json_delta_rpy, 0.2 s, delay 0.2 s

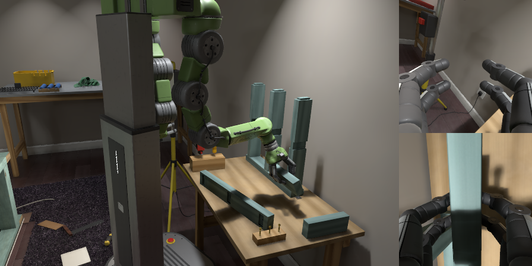R 456 -339 129, 23 -43 -87, -84 36 -40, 28, tips 18 -21 146, 18 23 146, -18 23 146, -18 -21 146. L 317 375 213, 90 43 -6, 42 -84 33, 46, tips 18 31 147, 18 -31 146, -18 -31 146, -18 31 147. Base. Camera -623 -1039 743, 60 73 -31, 77 -64 1

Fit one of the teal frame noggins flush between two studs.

{"right": {"position": {"x": 5.2, "y": 24.4, "z": 15.5}, "rotation": {"roll": -3.2, "pitch": -7.3, "yaw": 0.1}, "grip": 0.11}}
